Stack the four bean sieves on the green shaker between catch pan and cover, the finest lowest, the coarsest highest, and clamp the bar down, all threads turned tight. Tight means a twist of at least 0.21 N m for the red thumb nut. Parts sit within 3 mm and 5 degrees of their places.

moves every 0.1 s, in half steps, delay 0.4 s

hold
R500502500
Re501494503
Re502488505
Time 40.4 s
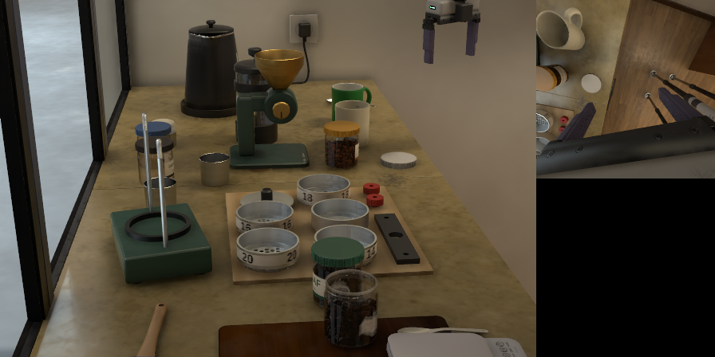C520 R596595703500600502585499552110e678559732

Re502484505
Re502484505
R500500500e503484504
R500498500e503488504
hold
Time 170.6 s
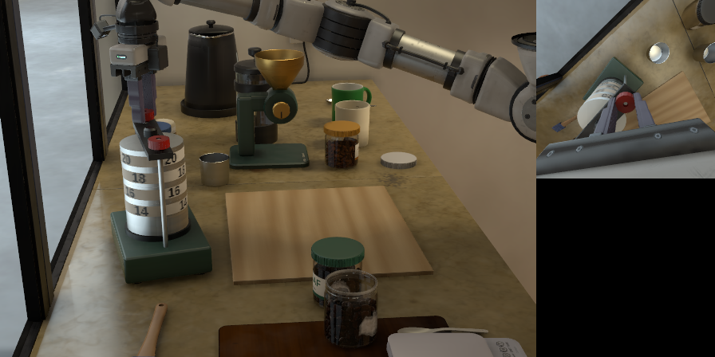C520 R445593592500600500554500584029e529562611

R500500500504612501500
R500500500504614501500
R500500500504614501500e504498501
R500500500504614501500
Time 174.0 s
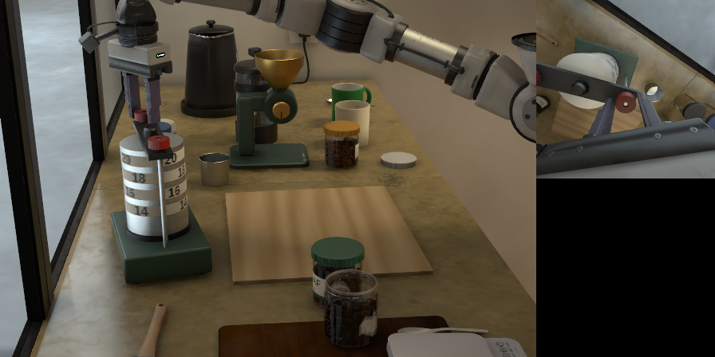C520 R445593592500600500416500554041e531558611

R500500500500386500500
R500500498498386500500
R500500500498388500500e500500500
R500500500500388500500
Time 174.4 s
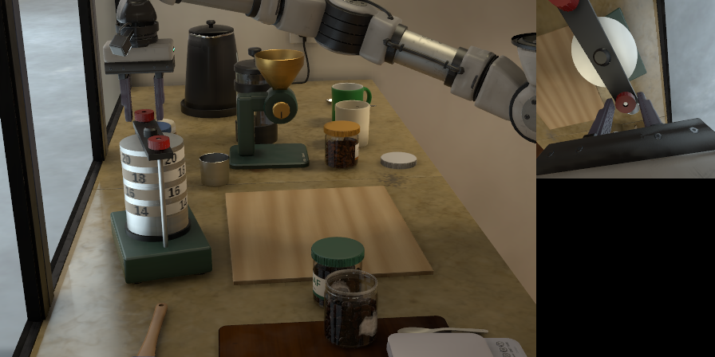C520 R445593592501600500403500475041e530559611

R500500500500388500500
R500500500500386498500e497502497
R500500502500386498500
R500500500500388500500
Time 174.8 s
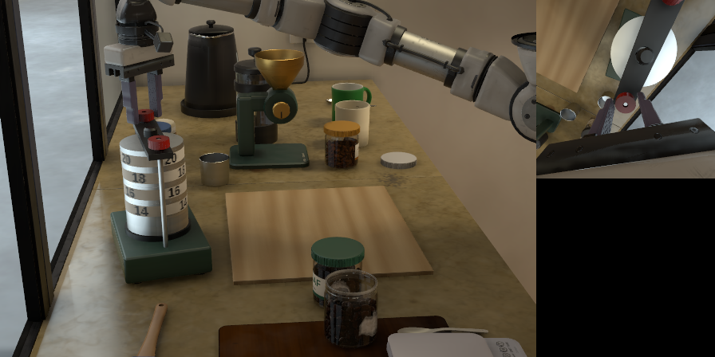C520 R445593592500600500452500412041e530560611

R500502500498388500500e500502502
R500500500499388498500
R500498500500388498500
R500500498500386500500e500500502
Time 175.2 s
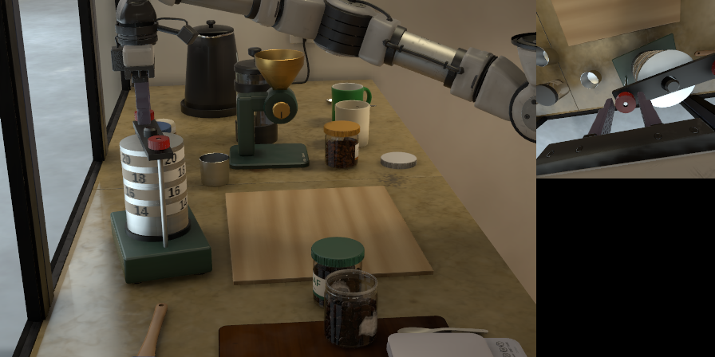C520 R445593592500600500532500405041e530561611

R500502500500386500500
R500500502498388500500
R500500500499388498500
R500500500500386500500e498498501
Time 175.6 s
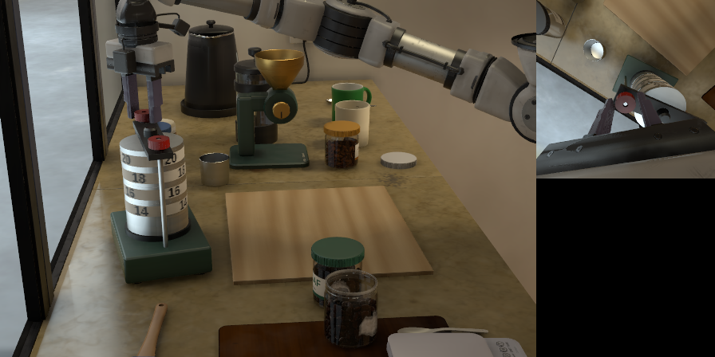C520 R445593592500600500591500458041e530561611

R500500500500386500500
R500498500500388500500
R500502500498388500500e500502502
R500500500498388500500
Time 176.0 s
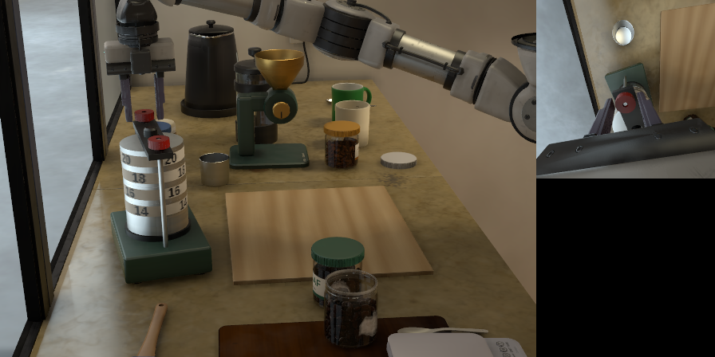C520 R445593592500600500592500538041e530562611

R500498500500394500500
R500500498500432500500
hold
R500500502500496500500
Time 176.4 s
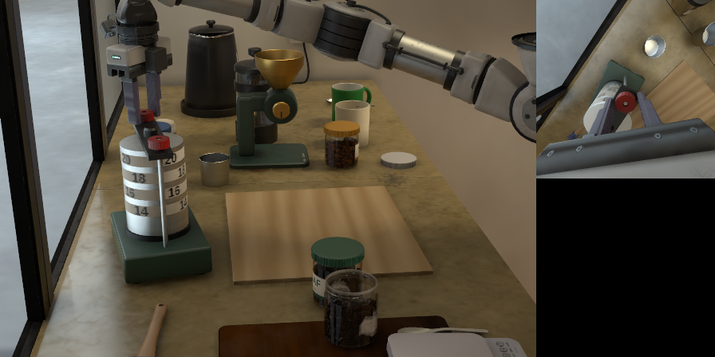C520 R445593592500600500535500594041e530562612

R500500502500500500460
hold
hold
hold
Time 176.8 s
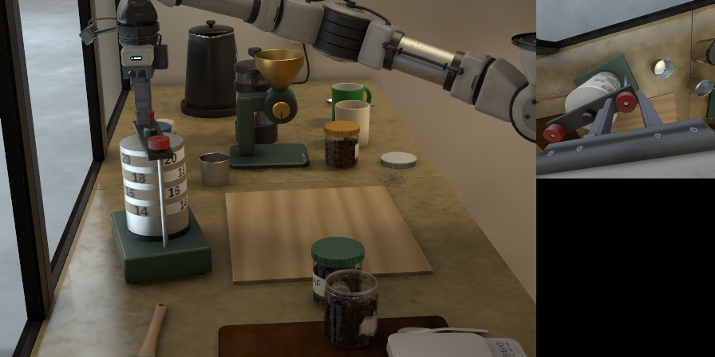C520 R445593592500600500495500600041e529563612

hold
hold
hold
hold
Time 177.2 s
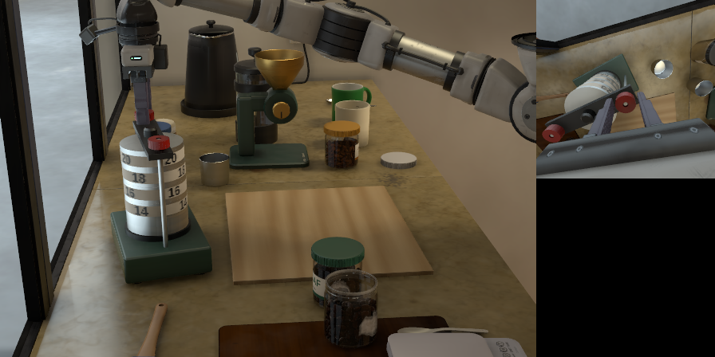C520 R445593592500600500495500600034e529563612

R500500500500546500500e500492498
R500500500500592500500
R500500500502612500500
R500500500502612500500
R500500500502612500500e500494498
R500500500502612500500
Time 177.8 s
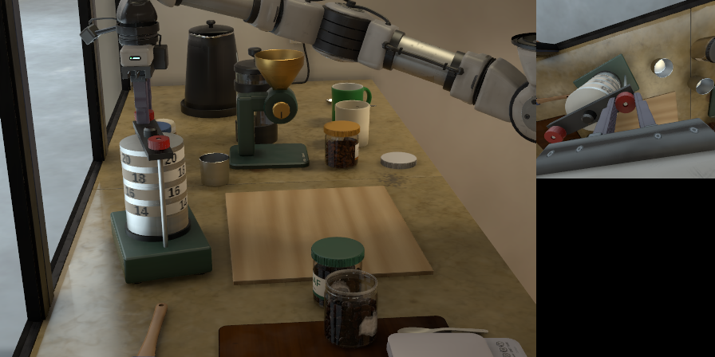C520 R445593592500600500517500599031e530562611

R500500500502612500500
R500500500502612500500e500494498
R500500500502614500500
R500500500502614500500
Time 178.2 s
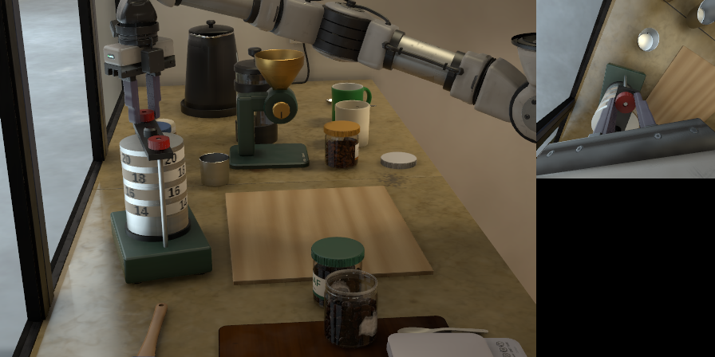C520 R445593592500600499583501555031e530562612

R500500500502612500500e500496498
R500500500502612500500
R500500500502614500500
R500500500502614500500e502494499
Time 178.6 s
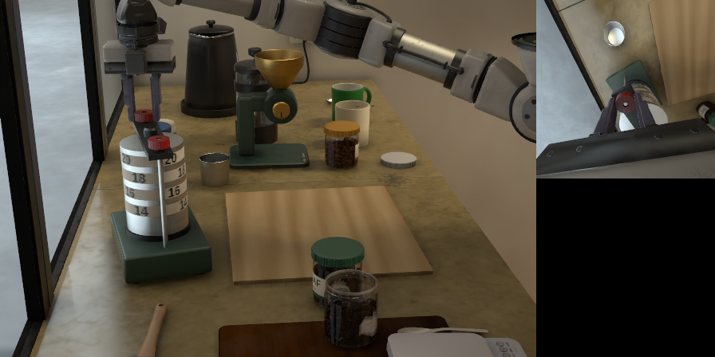C520 R445593592500600500597500477030e530561611

R500500500502612500500
R500500500502612500500
R500500500502612500500e502494500
R500500500504614501500
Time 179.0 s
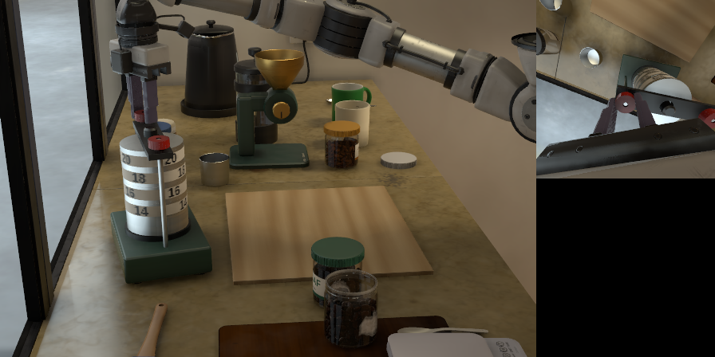C520 R445593592500600500549500413030e530561611

R502500500504614501500
R500500500504612501500
R500500500502612500500e501492496
R500500500502614500500
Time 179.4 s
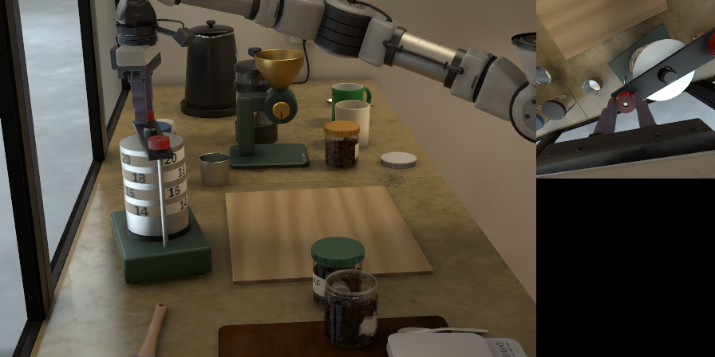C520 R445593592500600499471499404030e530560611

R500500500502614500500
R500500500502612500500e500494498
R500500500502612500500
R500500500502614500500
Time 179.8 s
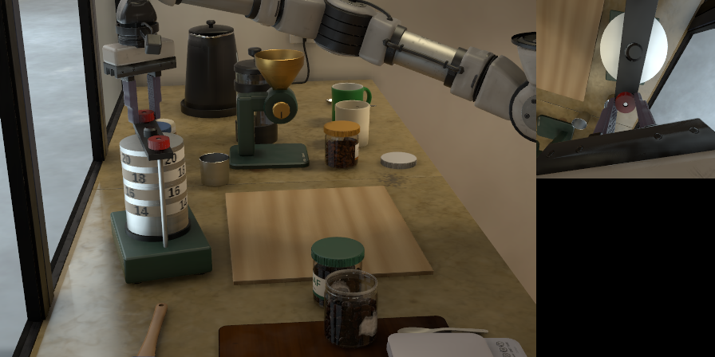C520 R445594592500600499410500457030e530559611

R500500500502614500500e500492498
R500500500502606500510
R500500500500566500500
R500500500500526500500
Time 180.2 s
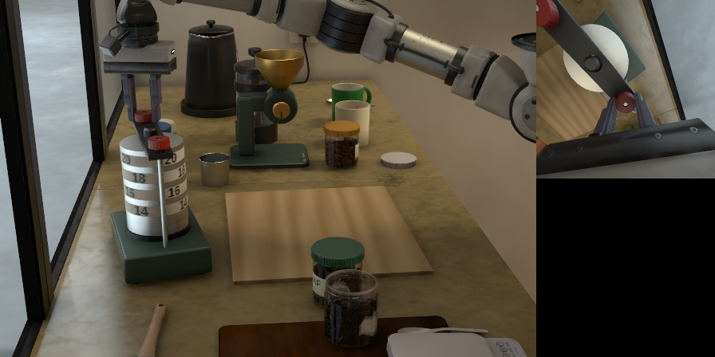C520 R445594592500600499407500536030e531559611

hold
hold
hold
hold
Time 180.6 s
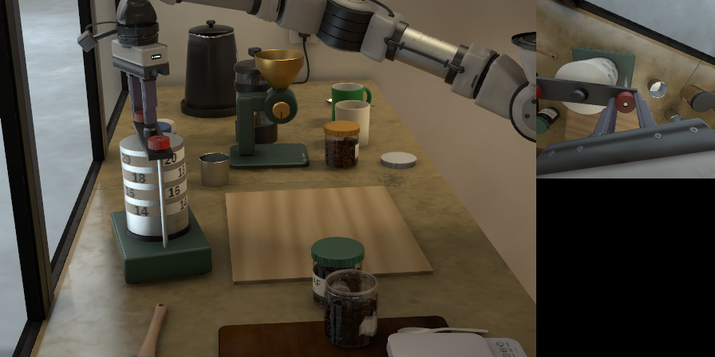C520 R445594592500600499444501583030e531558611

hold
R500500500500456500500
R500500500500412500500e500500500
R500500500500394500500
R500498500500392498500
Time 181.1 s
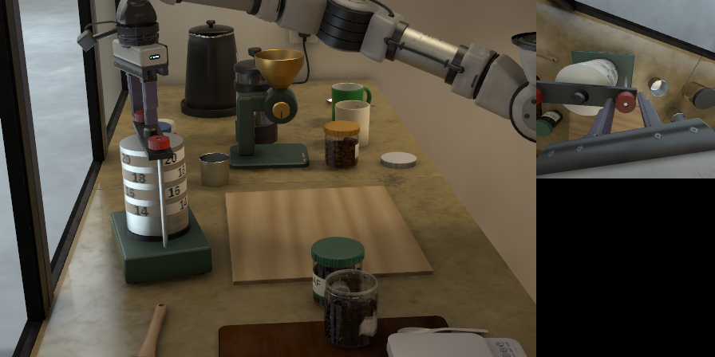C520 R445594592500600500445500583040e531558611

R500500500499392498500
R500500500499392498500e500502498
R500500500498392500500
R500500500500392500500
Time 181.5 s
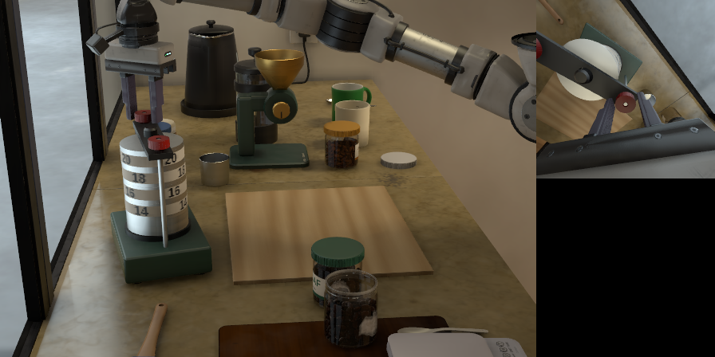C520 R445593592500600500404500528040e531558611

R500502500500392500500e500502502
R500502500500392498500
R500498500499392498500
R500500498499392498500
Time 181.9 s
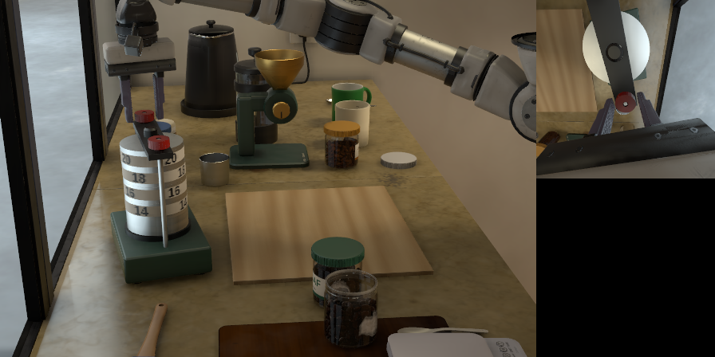C520 R445593592500600500412500452040e530559611

R500500500498392500500e501500502
R500500500500392500500
R500498500500392500500
R500500500500392500500e498500501
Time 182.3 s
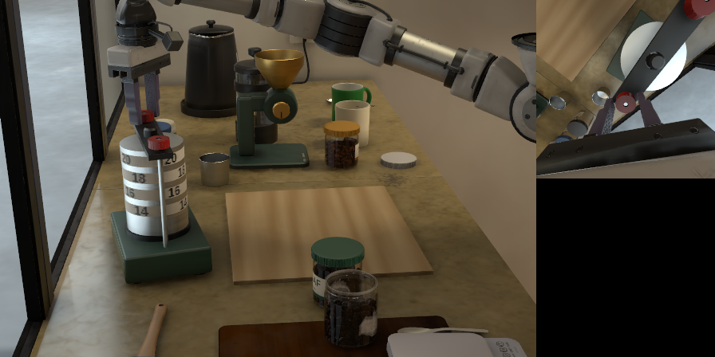C520 R445594592500600500472500404040e530561611

R500500500499392498500
R500500500500392498500
R500500498500392500500
R500502500498392500500e501500504
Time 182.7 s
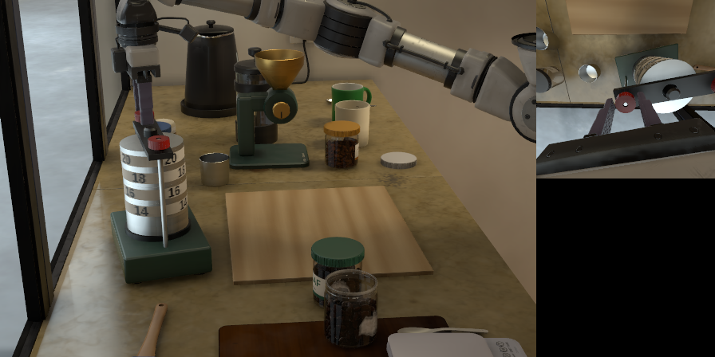C520 R445594592500600500548500412040e530561611

R500500502498394500500
R500500500500394500500
R500500500500392500500e501502502
R500500500500392498500
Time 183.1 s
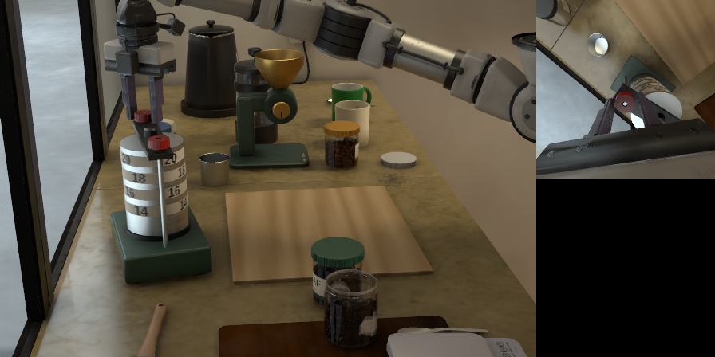C520 R445594592500600500596500472040e530561611

R500500500500392498500
R500502500498392500500e500500502
R500500500498392500500
R500498500500400500500
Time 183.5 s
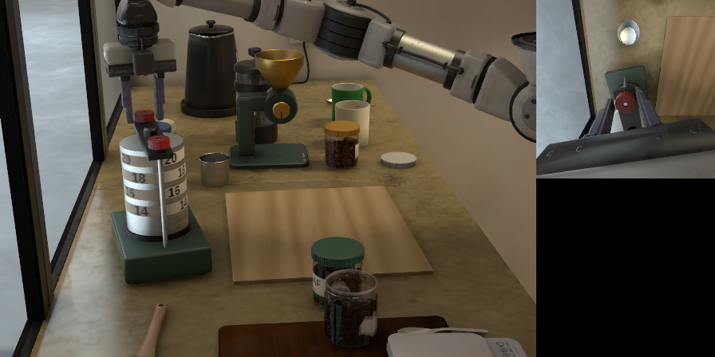C520 R445593592500600500588500548040e530562611

R500500500500436500500
R500500500500474500500
hold
R500500500500500500460
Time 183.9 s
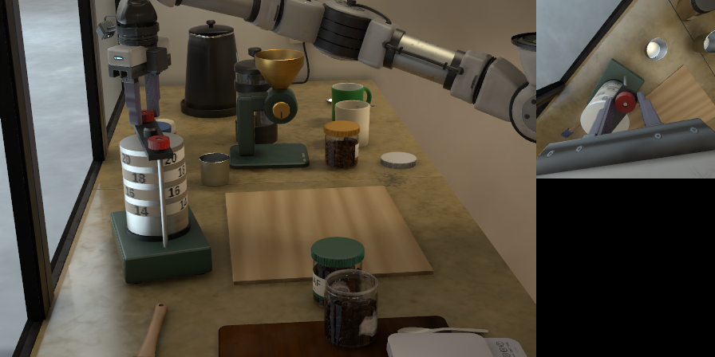C520 R445594592500600500530500595040e530562612

hold
hold
hold
hold
hold
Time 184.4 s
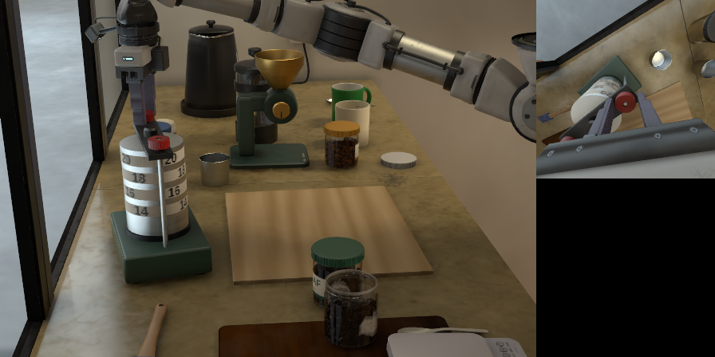C520 R445594592500600500519500598040e529563612

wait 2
R500500500500544500500
R500500500500586500500e502494499
R500500500500604500500
R500500500502604500500
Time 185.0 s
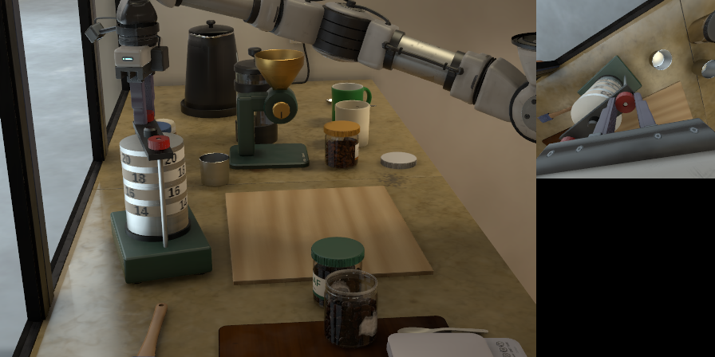C520 R445594592500600500519500598030e529563612

R500500500502604500500
R500500500502604500500e500494498
R500500500502604500500
R500500500502604500500
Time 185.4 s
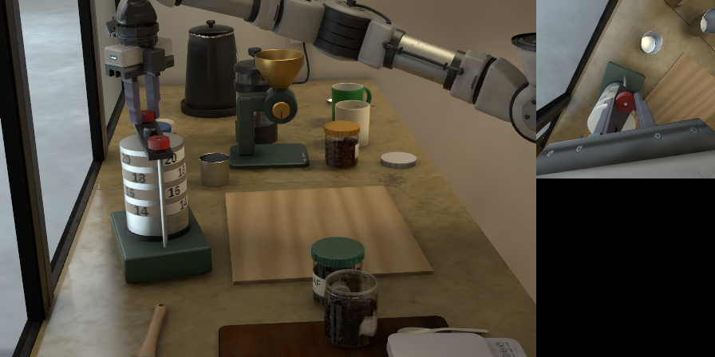C520 R445594592500600500576500564030e529562611

R500500500502606500500e504498501
R500500500502606500500
R500500500502604500500
R500500500502604500500e502494499
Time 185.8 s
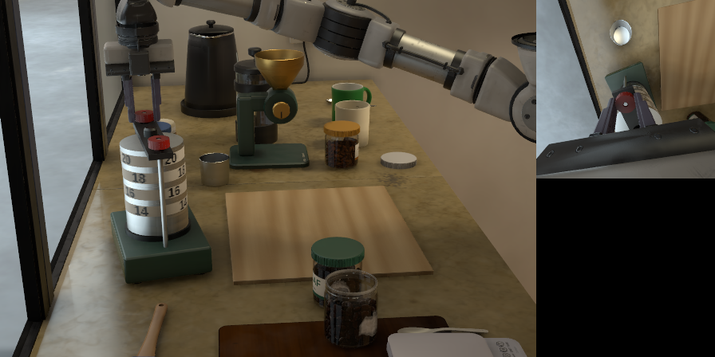C520 R445594592500600500600500494030e530562611

R500500500502606500500
R500500500502606500500
R500500500501604502500e503496505
R502500500501604502500
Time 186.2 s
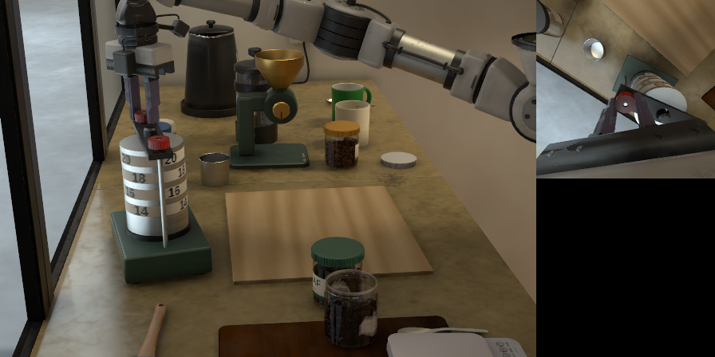C520 R445594592500600500568500427030e530561611

R502500500502606500500
R500500500502606500500e500496498
R498500500502606500500
R500500502502600500500
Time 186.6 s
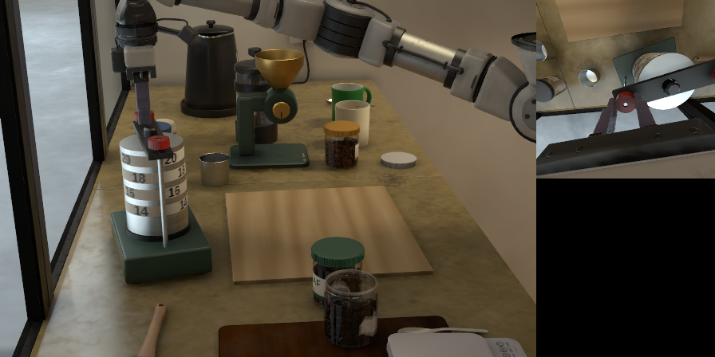C520 R445594592500600500500500400030e530560612

R500500502502566500500e500492498
hold
hold
R500500502502504500500
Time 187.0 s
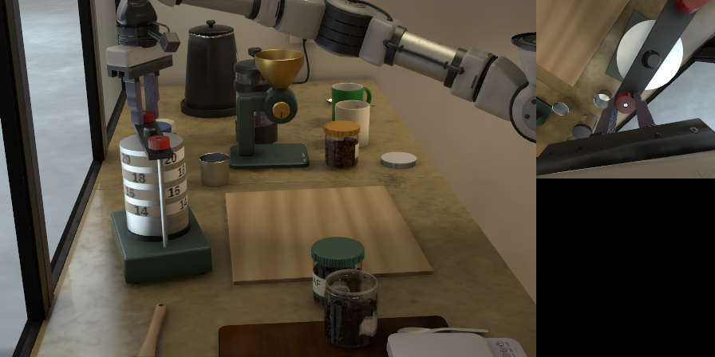C520 R445594592500600499433499426029e530560611

hold
hold
R500500502502502499518
hold
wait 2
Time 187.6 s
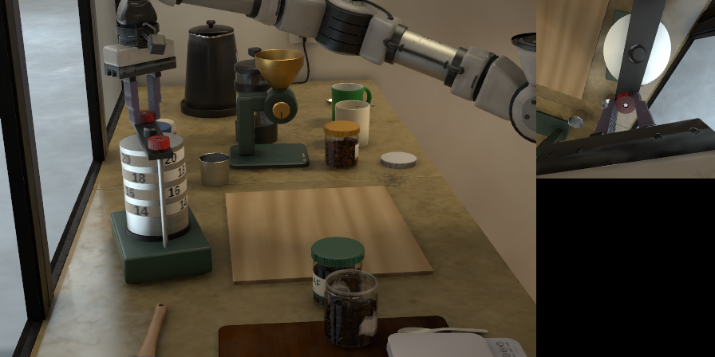C520 R445594591500600499425499434029e530559611

hold
hold
R500500498500494500500
R500500498500454500500
R500500500500412500500
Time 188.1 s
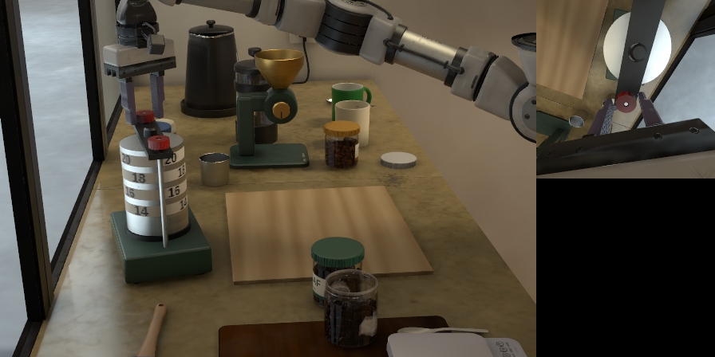C520 R445594592500600500424500435047e530559611

R500500500500392500500
R500498500498396500500e500498500
R500486500500428500500
R500472500502462500500
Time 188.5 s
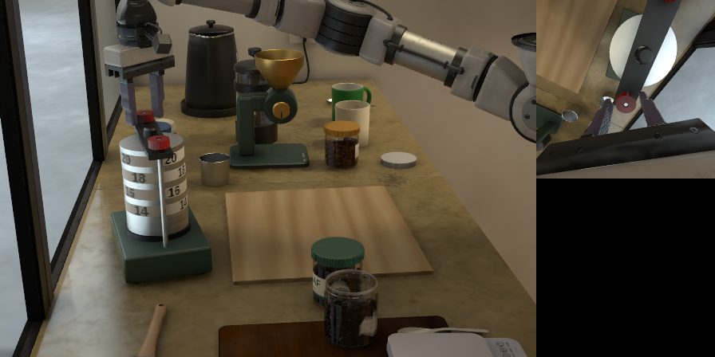C520 R445594592500600500449500414047e530560611

R501460494500476500500
R503454486500474500500
R507462471500468500500
R513476454500464500500
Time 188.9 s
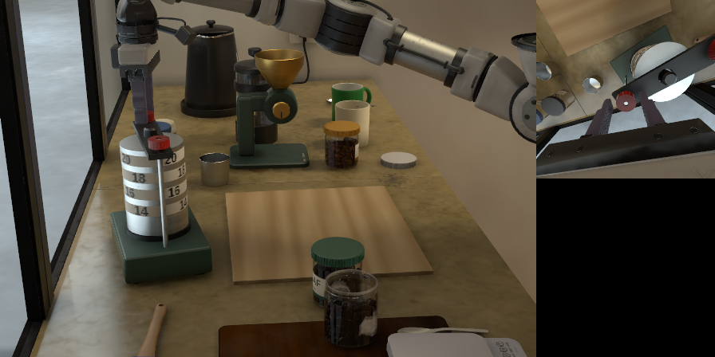C520 R445591592500600501500501400047e530559610

R518490440500462500500
R518498439500462500500
R519500437500462500500e501494496
R519500437500462500500e499492494
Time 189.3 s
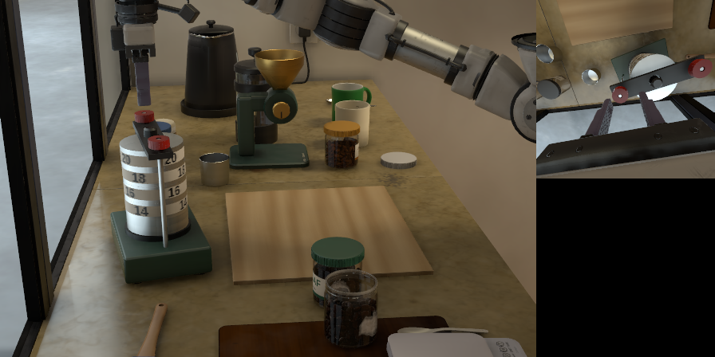C520 R447583586499600500523500403047e530556606

R519498437500462500500
R519498437498462500500
R518500440499464498500
R517502444500468498500
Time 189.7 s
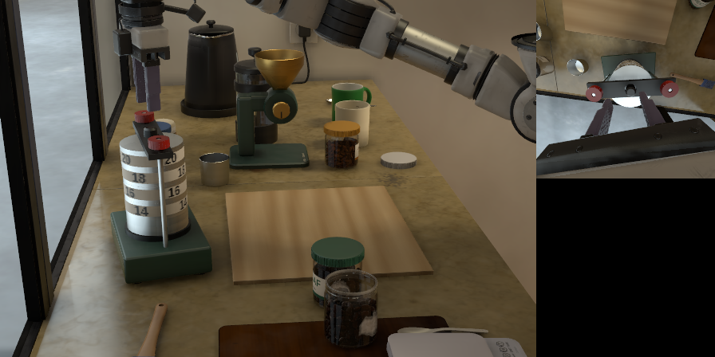C520 R451583573499600501549501413047e530555606

R512510458500474500500
R509518471500478500500
R506528485498482500500e498510508
R502536492498486500500e499512512
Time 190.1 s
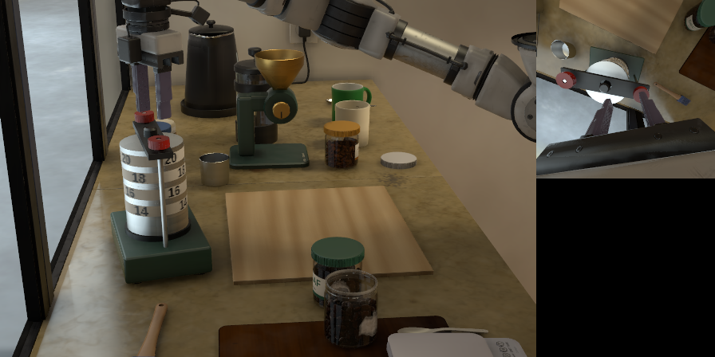C520 R455583560499600500570501428047e529555603

R500538498500488500500
R500534500500490500500
R500522500500494500500
R500508500
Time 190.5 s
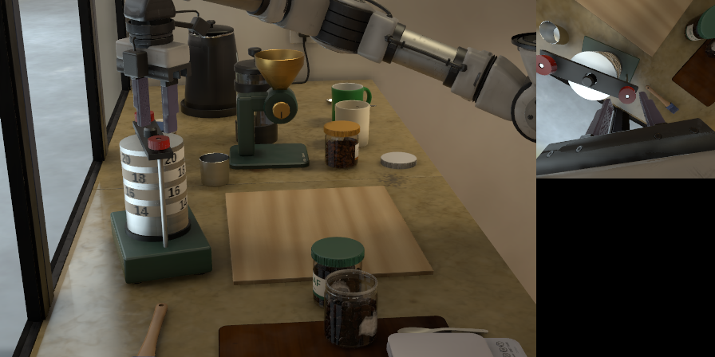C520 R456588556499600500579501439047e528558604

hold
R500500500500500500460
R500500500500500500460
R500500500500500500460
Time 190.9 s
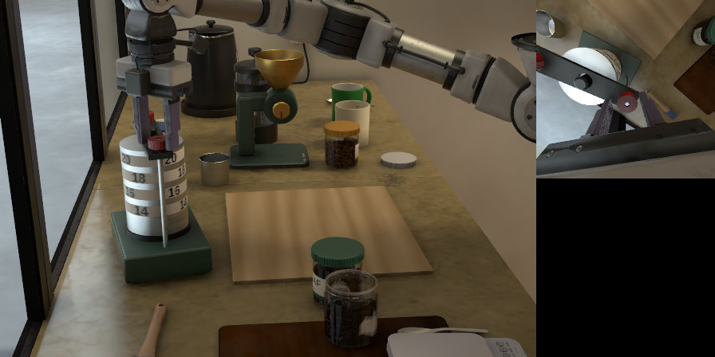C520 R456593556499600500582501442047e528560605

hold
R500500500500500500460
hold
hold
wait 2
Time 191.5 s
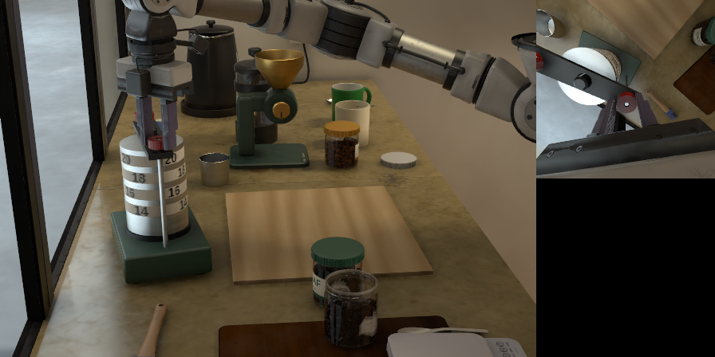C520 R456593556499600500582500443031e528560605

hold
R497500503500540500500
R497500503500580502500e500492500
R497500503501598502500
R497500503501600502500e502488499
R497500503501600502500
R497500503501600502500
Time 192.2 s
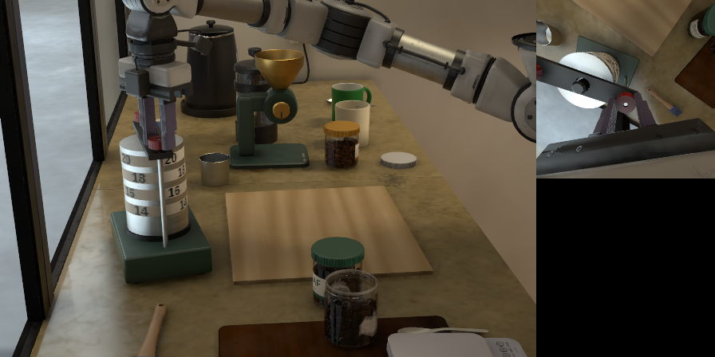C520 R456593556500600500570500429031e528560605

R497500505503602503500e503488497
R497500505504602501500
R497500505504602501500e503486495
R497500505504602501500
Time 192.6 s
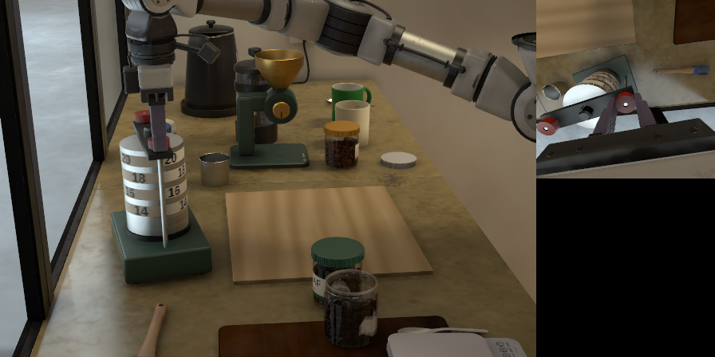C520 R456593555500600500499500400031e528559605

R497500505504602501500
R497500505504596501500e503488495
R499500506502562500500
R499498504502526500500
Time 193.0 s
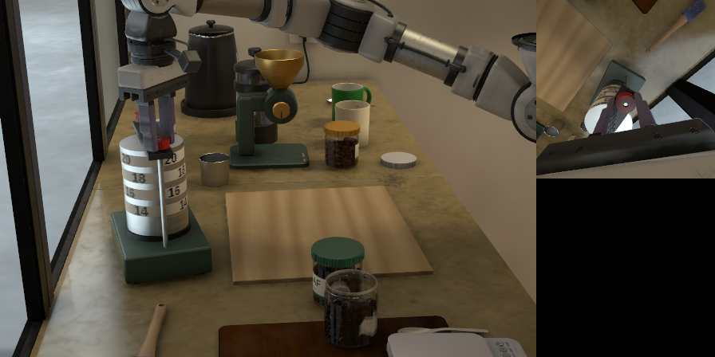C520 R456593555500600500434500425031e529556605

hold
hold
R500498500500540500500
R500500500502578500500
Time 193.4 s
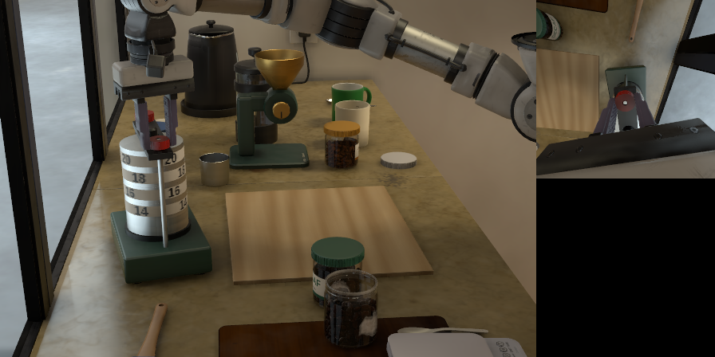C520 R456593556500600500408500461030e530555605

R500500500502594500500e503488495
R500500500500592500500
R498500500500562500500
hold
